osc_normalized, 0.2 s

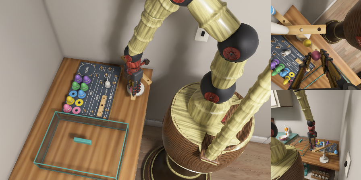R 406 -74 195, 1 0 -100, -87 50 -1, 34. Base. Camera 147 593 1236, 19 -53 -83, -93 -35 1

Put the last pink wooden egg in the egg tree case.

[0.118, 0.062, 0.093, 0.004, 0.005, -0.008, 0.64, 0.000, 0.000, 0.000]
